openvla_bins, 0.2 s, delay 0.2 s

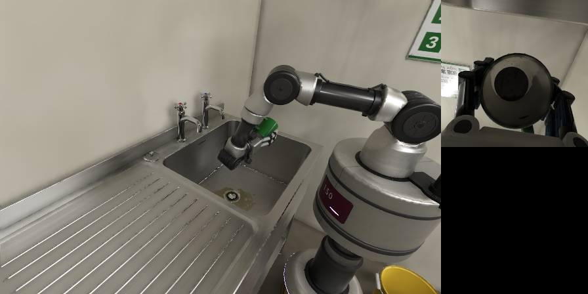R 204 -73 1010, 65 -44 61, -75 -47 46, 75. Camera 840, 6 -84 -53

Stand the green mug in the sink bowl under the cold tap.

124 133 137 120 121 155 139
